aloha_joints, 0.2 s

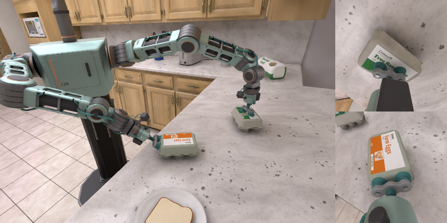R joints 89 -17 68 71 20 5 103, 485 321 55, 17 75 -64, 98 -22 0, 40. L joints 114 47 -50 52 -47 -47 78, 407 773 70, 0 0 -100, 99 15 0, 0. Torso joints 751. Camera 1056 246 517, -86 18 -48, 24 97 -6
[1.993, 0.819, -0.870, 0.900, -0.822, -0.814, 1.355, 0.00, 1.553, -0.291, 1.179, 1.244, 0.345, 0.090, 1.789, 1.00, 0.751]

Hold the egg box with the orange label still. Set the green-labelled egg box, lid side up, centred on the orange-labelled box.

[2.015, 0.808, -0.888, 0.916, -0.826, -0.815, 1.354, 0.00, 1.553, -0.291, 1.179, 1.245, 0.345, 0.091, 1.790, 1.00, 0.751]
